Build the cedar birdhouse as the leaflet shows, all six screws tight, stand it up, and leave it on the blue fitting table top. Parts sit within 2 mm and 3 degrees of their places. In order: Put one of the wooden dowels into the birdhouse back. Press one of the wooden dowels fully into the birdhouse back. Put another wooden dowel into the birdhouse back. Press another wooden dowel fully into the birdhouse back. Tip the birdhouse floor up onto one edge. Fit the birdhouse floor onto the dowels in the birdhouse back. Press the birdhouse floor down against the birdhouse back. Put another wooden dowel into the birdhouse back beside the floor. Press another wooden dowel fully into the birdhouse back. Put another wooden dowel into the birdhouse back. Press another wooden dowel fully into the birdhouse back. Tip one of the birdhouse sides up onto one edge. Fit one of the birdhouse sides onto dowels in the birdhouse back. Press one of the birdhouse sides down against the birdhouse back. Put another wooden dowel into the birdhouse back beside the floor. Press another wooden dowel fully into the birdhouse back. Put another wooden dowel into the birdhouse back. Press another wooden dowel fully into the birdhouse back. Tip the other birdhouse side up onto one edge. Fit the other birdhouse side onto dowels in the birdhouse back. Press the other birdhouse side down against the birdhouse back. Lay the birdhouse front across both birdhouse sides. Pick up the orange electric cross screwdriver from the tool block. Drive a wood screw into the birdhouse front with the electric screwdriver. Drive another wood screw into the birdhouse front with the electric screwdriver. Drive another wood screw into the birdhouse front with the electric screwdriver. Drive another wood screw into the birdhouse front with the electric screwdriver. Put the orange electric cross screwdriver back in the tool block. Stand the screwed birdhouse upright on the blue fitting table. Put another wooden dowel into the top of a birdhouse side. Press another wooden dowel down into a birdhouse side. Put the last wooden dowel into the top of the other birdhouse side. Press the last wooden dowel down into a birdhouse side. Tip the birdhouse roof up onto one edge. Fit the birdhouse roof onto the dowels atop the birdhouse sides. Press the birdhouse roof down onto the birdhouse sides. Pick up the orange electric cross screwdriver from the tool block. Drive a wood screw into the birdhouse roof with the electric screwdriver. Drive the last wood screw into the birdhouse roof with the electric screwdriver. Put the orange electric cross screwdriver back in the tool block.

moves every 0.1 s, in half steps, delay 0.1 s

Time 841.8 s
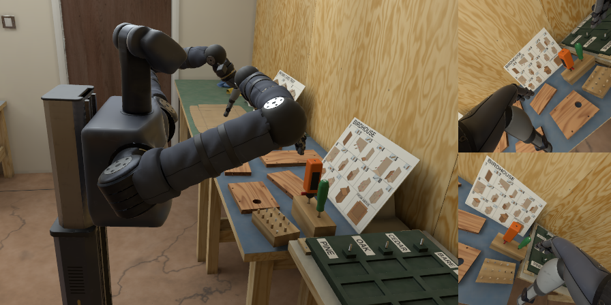C523 R543609508500600500600500504096t515488623i521606624m504606625r487607622l472604602e529563427 L521607577500600500400500497096t515512623i521394624m504394625r487393622l472396602e427576614

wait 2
L502500496500502500500
L504498494502506502500
L506498490504510502500
L508498484506512502500e522494505
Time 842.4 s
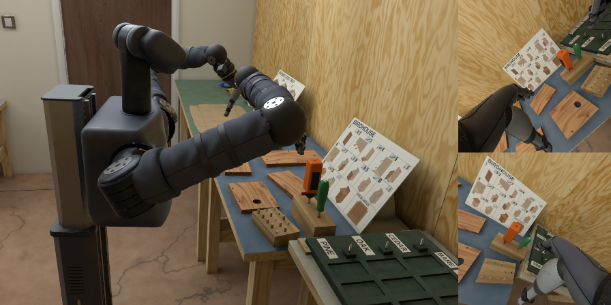C523 R543609508500600500600500504096t515488623i521606624m504606625r487607622l472604602e529563427 L521607577499600501400499499096t515512623i521394624m504394625r487393622l472396602e428577614

L508496480506516504500
L511496478506520504500
L513498476506522504500
L513498476506524504500e542508511
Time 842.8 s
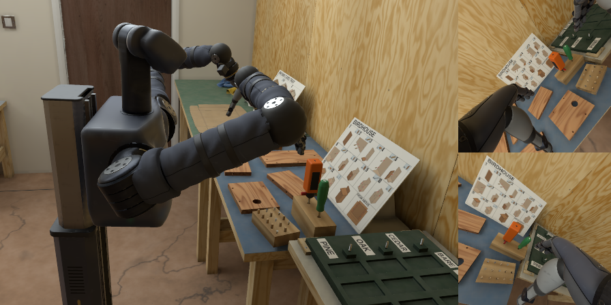C523 R543609508500600500600500504096t515488623i521606624m504606625r487607622l472604602e529563427 L523606573497600506401497512096t515512623i521394624m504394625r487393622l472396602e434576616

L511498474504526504500e546516511
L509498474502526502500e544524511
L509498478500526502500e542528511
L506498482498526502500e540534511
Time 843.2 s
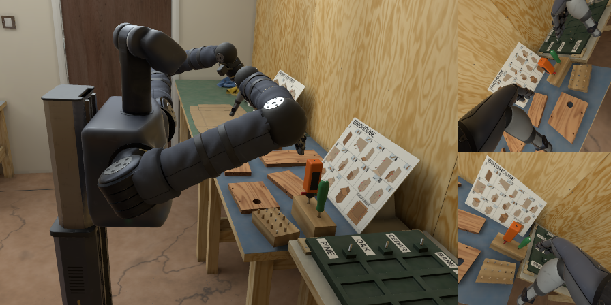C523 R543609508500600500600500504096t515488623i521606624m504606625r487607622l472604602e529563427 L526606568496600509405494530096t515512623i521394624m504394625r487393622l472396602e443579618

L504498486498526502500e536538511
L502500492496524502500e532542509
L500500500494520500500e520546508
L498500508494518500500
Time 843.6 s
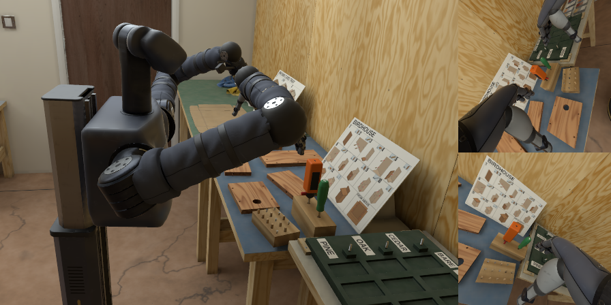C523 R543609508500600500600500504096t515488623i521606624m504606625r487607622l472604602e529563427 L527606565496600508412493547096t515512623i521394624m504394625r487393622l472396602e451586620

L494500514494516500500e510544504
L492502518494514498500
L489506524494512498500
L489502526496508498500
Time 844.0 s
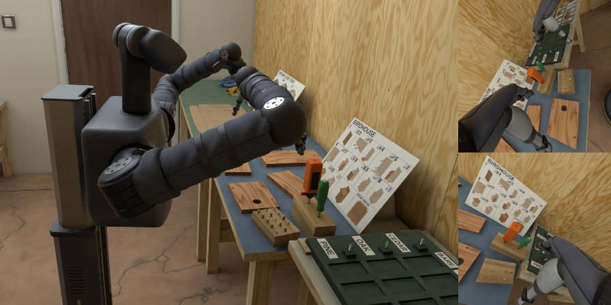C523 R543609508500600500600500504096t515488623i521606624m504606625r487607622l472604602e529563427 L525606568498600504418497557096t515512623i521394624m504394625r487393622l472396602e453596621

Re500500500 L487500526496506500500e488528500
L487502526496504500500e484520502
L487504524498504500500
L489502522
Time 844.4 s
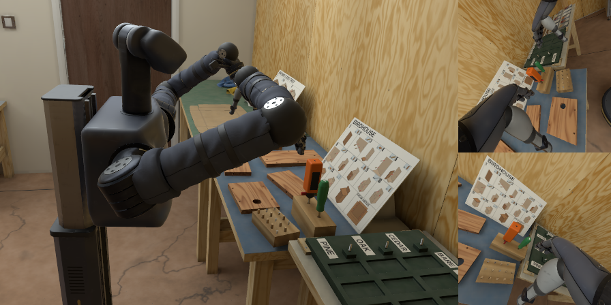C523 R543609508500600500600500504096t515488623i521606624m504606625r487607622l472604602e529563427 L523607574499600500420499560096t515512623i521394624m504394625r487393622l472396602e450603622

L492500518500502498500
L494500512
L496500506e494502500
L498500502e494494500
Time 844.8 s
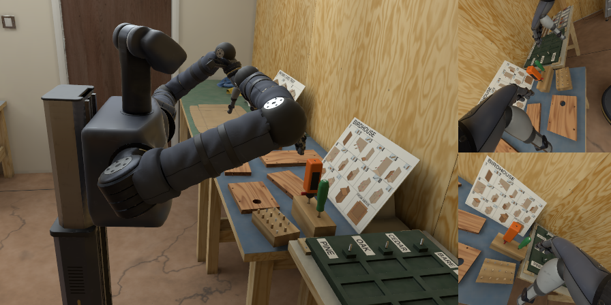C523 R543609508500600500600500504096t515488623i521606624m504606625r487607622l472604602e529563427 L521607577500600500421500561096t515512623i521394624m504394625r487393622l472396602e448607621

hold
hold
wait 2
R498504502502500502500
R494510504506502506500
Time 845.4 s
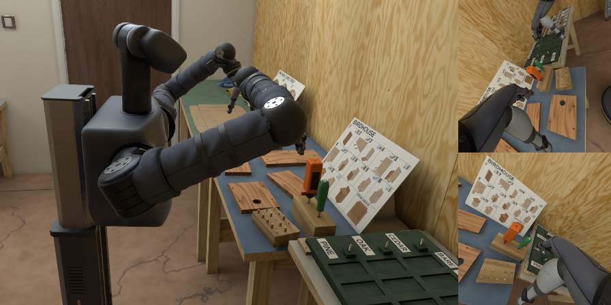C523 R543609508500600500600500504096t515488623i521606624m504606625r487607622l472604602e529563427 L521607577500600500421500561096t515512623i521394624m504394625r487393622l472396602e447606621

R488516508512502512500e504512492
R484522514518504518500e506514488
R478528517521506527500e510522486
R469532521527508533500e512528482
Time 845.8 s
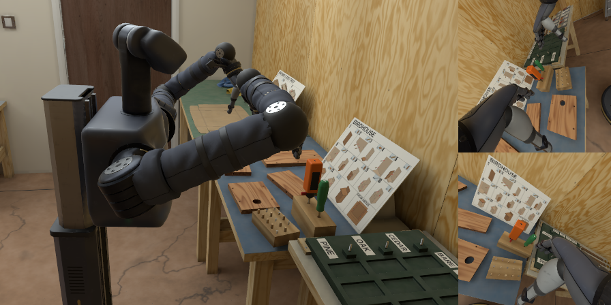C523 R541612511492599508600508503096t515488623i521606624m504606625r487607622l472604602e530565425 L521607577500600500421500561096t515512623i521394624m504394625r487393622l472396602e447606621

R463534525531512539500e513532478
R457532527535514545500e513536476
R451528531537518551500e515542474
R445520533539522557500e513544474
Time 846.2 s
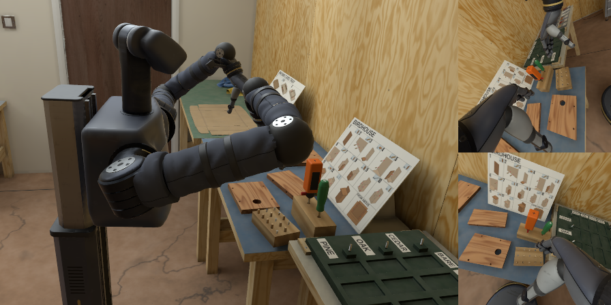C523 R532619517467589530594535499096t515488623i521606624m504606625r487607622l472604602e533572421 L521607577500600500421500561096t515512623i521394624m504394625r487393622l472396602e447606621

R441510535541528565500e513552472
R443496537540532571500e511552470
R445482537540534577500e507548472
R451466537540534583500e505548472
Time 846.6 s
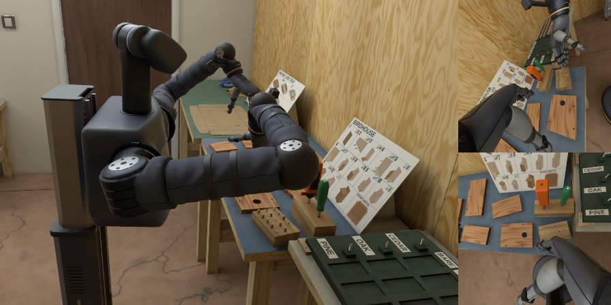C523 R519620525442554561568574499096t515488623i521606624m504606625r487607622l472604602e536582416 L521607577500600500421500561096t515512623i521394624m504394625r487393622l472396602e447606621

R461450537538536587500e505550476
R471434535536536589500e502540480
R485424534536536589500e500530484
R501418530534536589500e500526490
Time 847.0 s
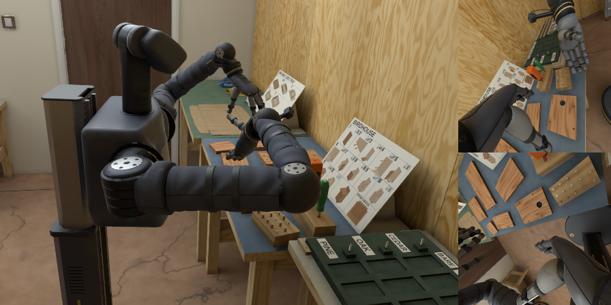C523 R510608534446497584513598512096t515488623i521606624m504606625r487607622l472604602e536591411 L521607577500600500421500561096t515512623i521394624m504394625r487393622l472396602e447606621

R517414526532536587500e500522494
R533416523530536587500e502520498
R548424519528538585500e502510506
R560438513524540583500
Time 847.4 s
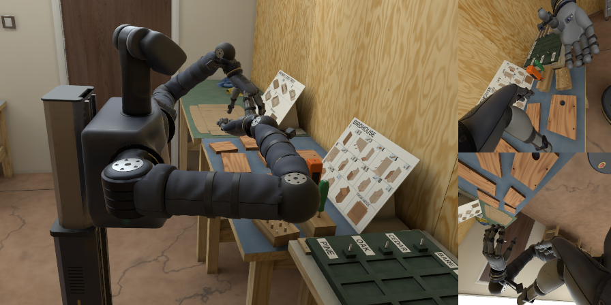C523 R515588541487453588459583538096t515488623i521606624m504606625r487607622l472604602e537595410 L521607577500600500421500561096t515512623i521394624m504394625r487393622l472396602e447606621

R570458508520542582500
R578476500516544580500e502504510
R582500492510546580500
R582524484506548578500
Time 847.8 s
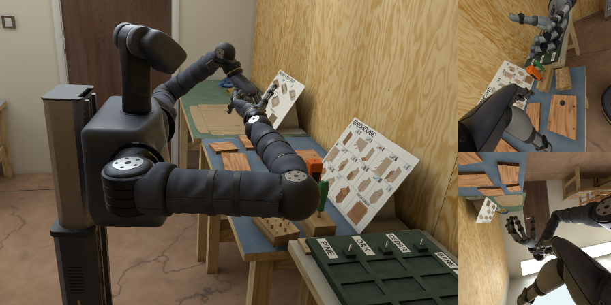C523 R532578542544450575436542565096t515488623i521606624m504606625r487607622l472604602e537595411 L521607577500600500421500561096t515512623i521394624m504394625r487393622l472396602e447606621

R577540478502548578500
R571556470498550578500e502498514
R563566459498552580500e502500514
R551572451498552582500e502498508
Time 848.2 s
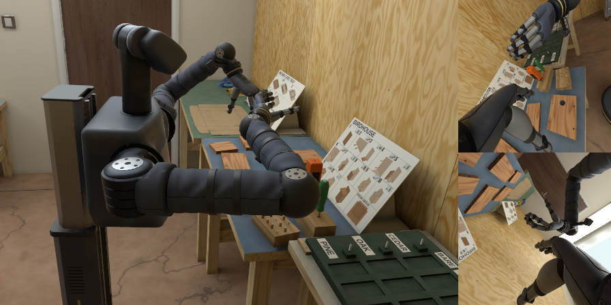C523 R550588537585488551450506586096t515488623i521606624m504606625r487607622l472604602e537594414 L521607577500600500421500561096t515512623i521394624m504394625r487393622l472396602e447606621

R537568447500552582500e500488510
R523560449504552582500e500486514
R509548452508552580500e502490510
R501534458512550576500e500486512
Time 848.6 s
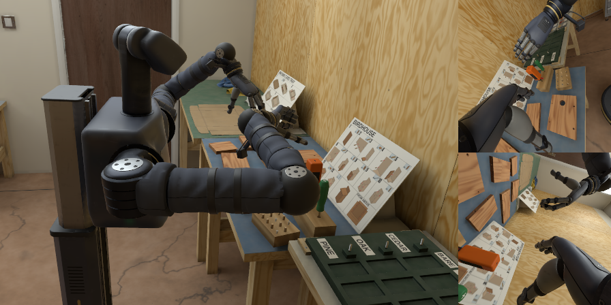C523 R559605525589543516488486598096t515488623i521606624m504606625r487607622l472604602e537593415 L521607577500600500421500561096t515512623i521394624m504394625r487393622l472396602e447607621

R491524466514548570500e500486512
R485512472517546564500e500488510
R481502478517542560500e500490508
R478496481517540554500e500492504
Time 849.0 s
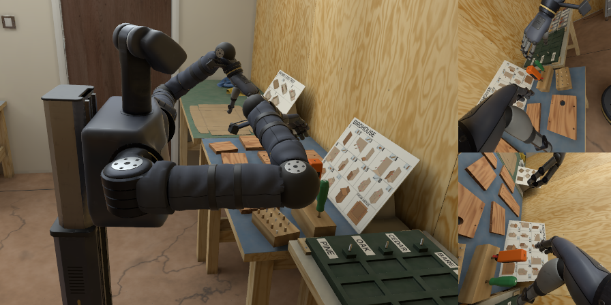C523 R557612516557582497532482593096t515488623i521606624m504606625r487607622l472604602e537591417 L521607577500600500421500561096t515512623i521394624m504394625r487393622l472396602e447606621

R478490485515536548500e500492506
R478488489513532542500e500492506
R480488492509528536500e500492506
R484488494507522530500e498490504
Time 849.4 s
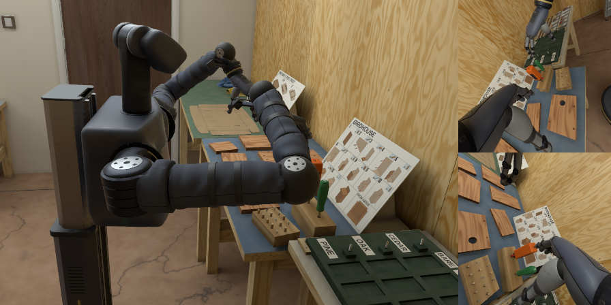C523 R551611513522598496561489579096t515488623i521606624m504606625r487607622l472604602e537589418 L521607577500600500421500561096t515512623i521394624m504394625r487393622l472396602e447606621

R486490496507518524500
R488492496506514518500
R492494498504508512500
R496496498500504506500
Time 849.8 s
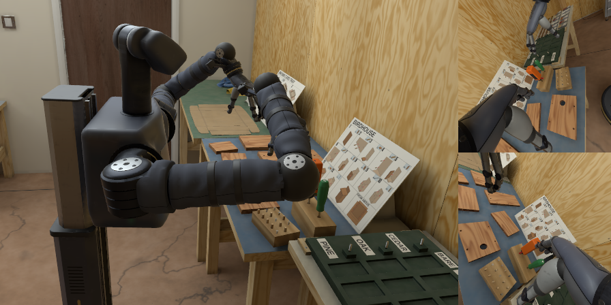C523 R547609512503600500573498569096t515488623i521606624m504606625r487607622l472604602e537588419 L521607577500600500421500561096t515512623i521394624m504394625r487393622l472396602e447606621

R498498500
hold
hold
hold
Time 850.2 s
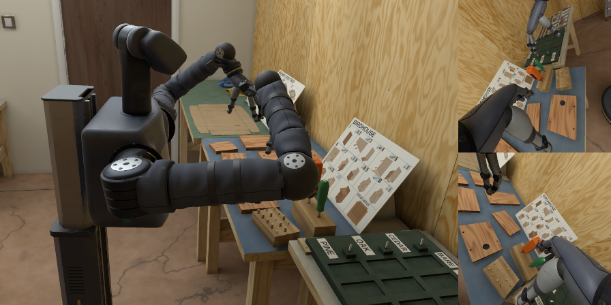C523 R546609512500600500574500567096t515488623i521606624m504606625r487607622l472604602e537588419 L521607577500600500421500561096t515512623i521394624m504394625r487393622l472396602e447606621

hold
Lr500504501
Li501500500m501500500r500524499l501512505
Li502500500m502500500r501558481l505543504
Li502500500r502560455l507563480
Lr502538451l505550456
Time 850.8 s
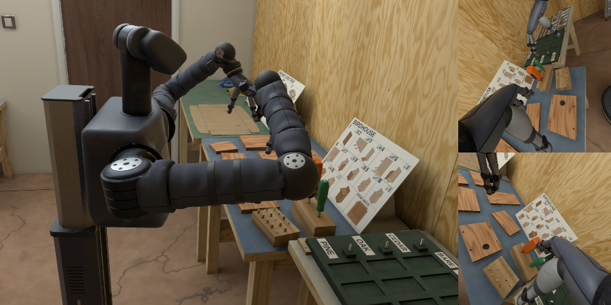C523 R546609512500600500574500567096t515488623i521606624m504606625r487607622l472604602e537588419 L521607577500600500421500561096t515512623i522395624m505394625r488438613l475425609e447606621

Lr501511467l503522458
Lr501501489
hold
L500506496500502500500t500495501i501509501m500506500r500499495l500499496
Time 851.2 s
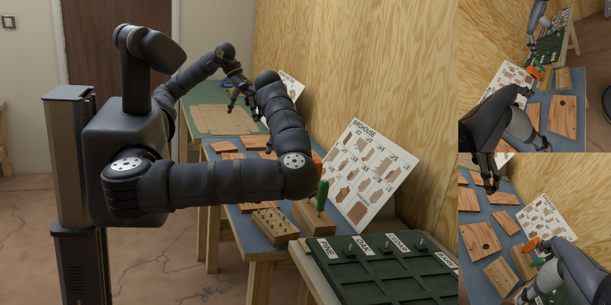C523 R546609512500600500574500567096t515488623i521606624m504606625r487607622l472604602e537588419 L521607577500600500421500561096t515512623i523394624m506394625r490461571l479462564e447606621

L504520482500506500500t500488501i501515501m500512500
L511538464498512500500t500488501i500514500m500512500
L515558448498520500500t500487500i500511500m500512500r500500499
L519570438500526500500t500488500i500512500m500512500
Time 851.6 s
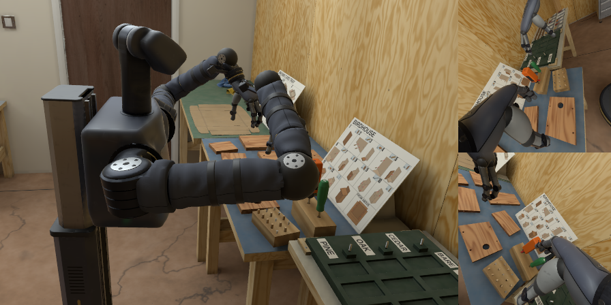C523 R546609512500600500574500567096t515488623i521606624m504606625r487607622l472604602e537588419 L522613572500600500425500566077t515500624i524410625m506406625r490460566l478461560e447607621

L520576432500526500500t500487500i500513500m500512500
L520576430500526498500t500487500i500512500m500512500
L520576428498528498500t500489500i500512500m500512500
L520576430498528500500t500490500i500512500m500512500
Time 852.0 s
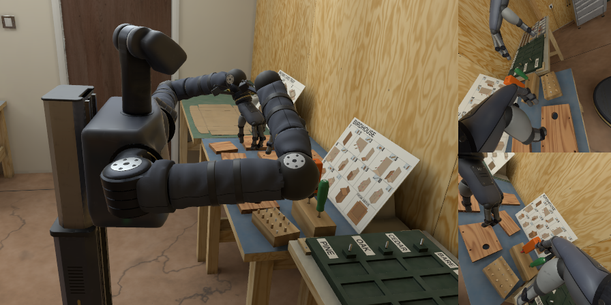C523 R546609512500600500574500567096t515488623i521606624m504606625r487607622l472604602e537588419 L527629558500600500439500580047t515485624i524425625m506421625r490460566l478461560e451603622

L520578430498526500500t500491500i500505500m500512500
L522578430498526498500t500491500i500505500m500505500
L522578428498528498500t500497500i500503500m500505500
L522576428498528498500t500496500m500503500e599432466
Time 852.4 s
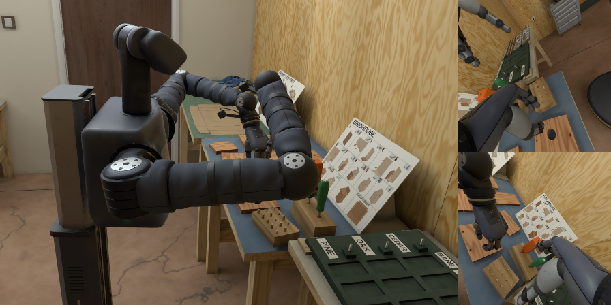C523 R546609512500600500574500567096t515488623i521606624m504606625r487607622l472604602e537588419 L531645544499600500456500590026t515474624i524434625m506433625r490460566l478461560e463592620

L520576430498526498500t500498500m500502500e607436454
L519570436500524498500t501489497i499505498m500505498r500500498l501500498e605448446
L515560448500520498500t500499500i500501500m500501500r501500500l501500500e589470448
L513542464498514498500t500493498i500503499m500504499r500500499l500500499e563486459
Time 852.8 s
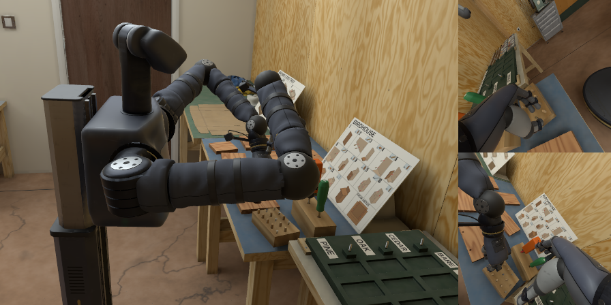C523 R546609512500600500574500567096t515488623i521606624m504606625r487607622l472604602e537588419 L535661530499600500474500597015t516468623i523438624m506437625r490460565l479461559e485579611

L506520480t499504501i500497501m501499501e530496481
Lt500502501r500500501l500500501
Lr500500501l500500501
L500498500500500500500m500499500
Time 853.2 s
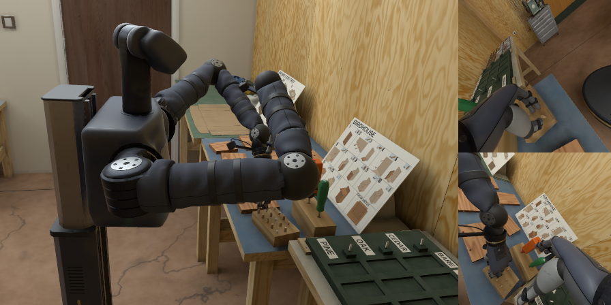C523 R546609512500600500574500567096t515488623i521606624m504606625r487607622l472604602e537588419 L536665526500600499478501598018t515470624i523436625m507437625r490460566l479461560e493577606

L500500500
hold
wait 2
L500506500
L500514500502502500500
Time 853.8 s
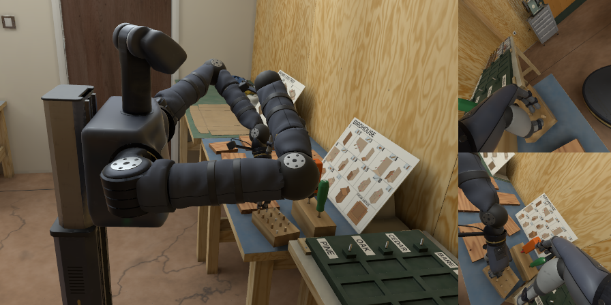C523 R546609512500600500574500567096t515488623i521606624m504606625r487607622l472604602e537588419 L536665526500600499478501598019t515470625i523436625m507436625r490460566l478461560e493577606

L500520500
L500522500e512498492
L498522502e512496490
L500518500e510496492
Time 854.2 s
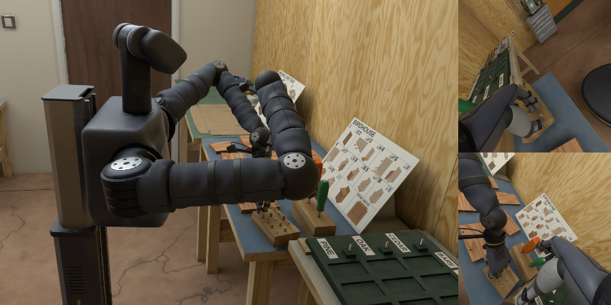C523 R546609512500600500574500567096t515488623i521606624m504606625r487607622l472604602e537588419 L536669526500600500479500598019t515470625i523436625m507436625r490460566l478461560e496578605

L500510500e506498496
hold
Lm500498501
Lt500495500i500504500m500503501
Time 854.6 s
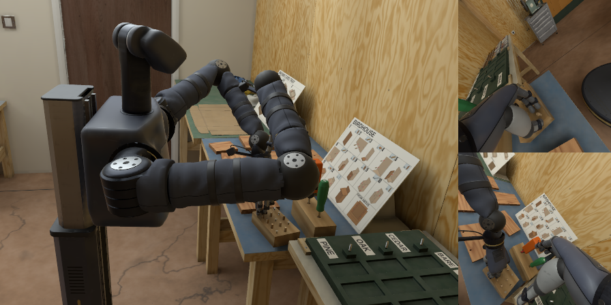C523 R546609512500600500574500567096t515488623i521606624m504606625r487607622l472604602e537588419 L536670526500600500479500598018t515470625i523436625m506438625r490460566l478461560e497577604

Lt500494500i500505500
Li500505500m500504500
Lt500495500i500505500m500505500
Lt500495500i500505500m500505500
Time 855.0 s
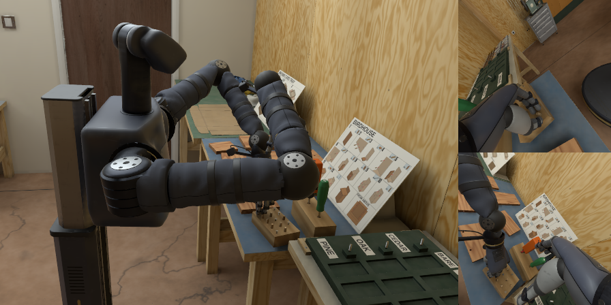C523 R546609512500600500574500567096t515488623i521606624m504606625r487607622l472604602e537588419 L536671526500600500479500598009t515465625i523440625m506441625r490460566l478461560e497577604

Lt500495500i500505500m500505500
Lt500495500i500506500m500505500
Lt500498499i500501499m500501499
Lt500497498i500501499r500500499l501500498
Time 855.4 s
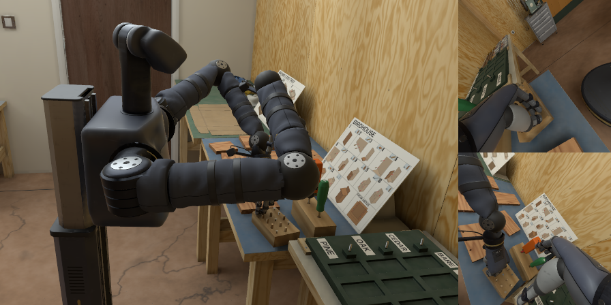C523 R546609512500600500574500567096t515488623i521606624m504606625r487607622l472604602e537588419 L536671526500600500479500598000t515461625i524445626m506446626r490460566l478461560e497577604

L500494500r500499498
L500486500t500496499i500502500m500502500r500500497l501500498
L500476500r500499498l500500498
L500470502
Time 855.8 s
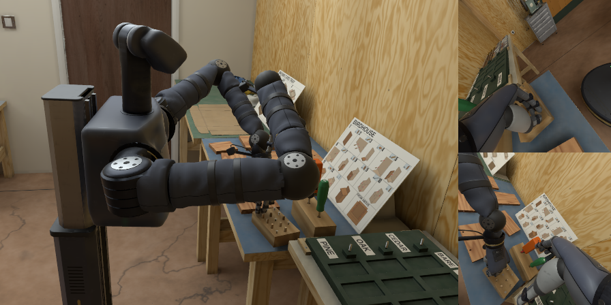C523 R546609512500600500574500567096t515488623i521606624m504606625r487607622l472604602e537588419 L536670527500600500479500598000t515460624i524445626m506446625r490460564l479461558e496577604

L502468514500494500500
L503474530500488500500
L507484554500482500500
L510494574500476500500
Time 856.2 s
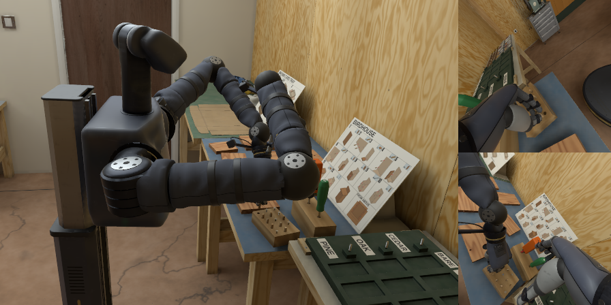C523 R546609512500600500574500567096t515488623i521606624m504606625r487607622l472604602e537588419 L537663530500600500475500597000t515460624i524445626m506447626r490459563l479461557e491575607

L512500586500472500500
L512504590500470500500e431520532
L514504590502470500500e433522528
L514504588502470500500e437530525
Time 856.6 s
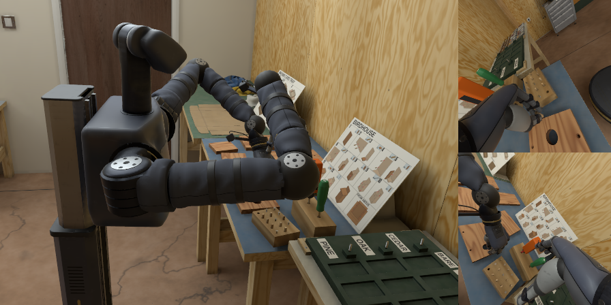C523 R546609512500600500574500567096t515488623i521606624m504606625r487607622l472604602e537588419 L539663547500600499457501590000t515460624i524445626m506447626r490459563l479461557e476579615

L514504590502468500500e437538523
L514504592502468500500e438544521
L512504592502470500500e442558517
L512504592502470500500e438582513
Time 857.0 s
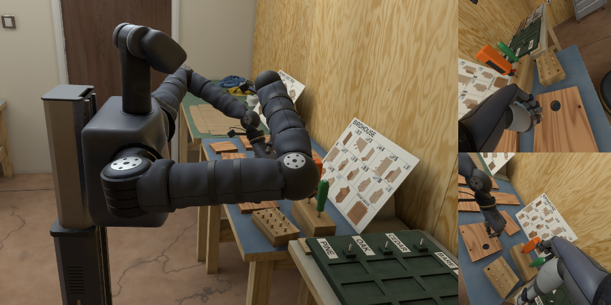C523 R546609512500600500574500567096t515488623i521606624m504606625r487607622l472604602e537588419 L542664566500600500437501578000t515460624i524445626m506447626r490459563l479461557e462588620

L514504590500470500500e442620507
L514504588500468500500e454620497
L512504592502468502500
L512504594502468502500
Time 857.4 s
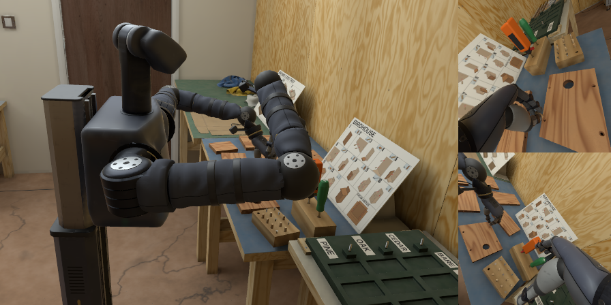C523 R546609512500600500574500567096t515488623i521606624m504606625r487607622l472604602e537588419 L544665585501600499422501562000t515460624i524445626m506447626r490459563l479461557e450610621

L514500592502470500500
L512502592502470500500
L512504590502468500500
L514504590502468500500
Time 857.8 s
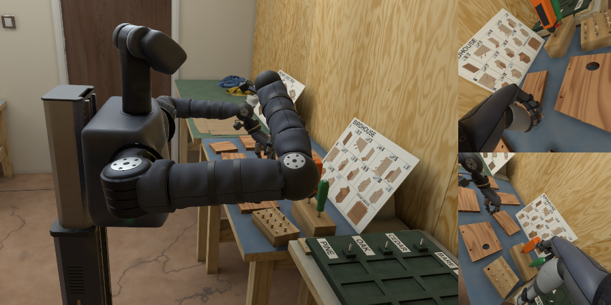C523 R546609512500600500574500567096t515488623i521606624m504606625r487607622l472604602e537588419 L547666605500600499410501543000t515460624i524445626m506447626r490459563l479461557e447617620

L514502590502470500500e506486502
L514502590502470500500e510476504
L514502590502468500500e516468506
L514504586502470500500e522462507
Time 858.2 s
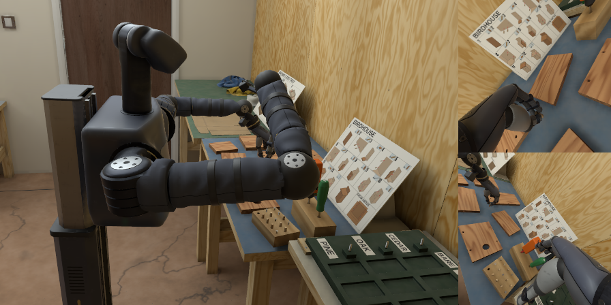C523 R546609512500600500574500567096t515488623i521606624m504606625r487607622l472604602e537588419 L549667624500600499402500521000t515460624i524445626m506447626r490459563l479461557e448615620

L512504580502472500500e522464505
L510502574502476498500e520498500
L508502572500476498500e518538494
L510504576500474500500
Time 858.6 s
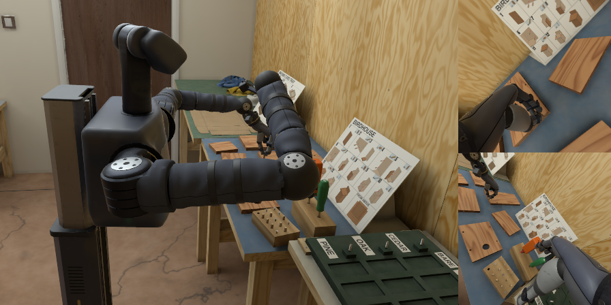C523 R546609512500600500574500567096t515488623i521606624m504606625r487607622l472604602e537588419 L552668642500600500400500501000t515460624i524445626m506447626r490459563l479461557e452610621

L510506578500472500500
L510502566502476500500
L507502544502484500500
L504500520
